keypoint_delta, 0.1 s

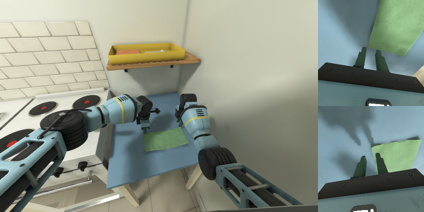R 137 550 475, -10 99 8, 26 10 -96, 26. L -91 549 415, -6 100 -3, 24 -1 -97, 26. Base. Head -3 40. Camera 1403, 0 64 76, 100 0 0

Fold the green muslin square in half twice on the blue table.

R500500500 L501497491501501499499499508 B500500500
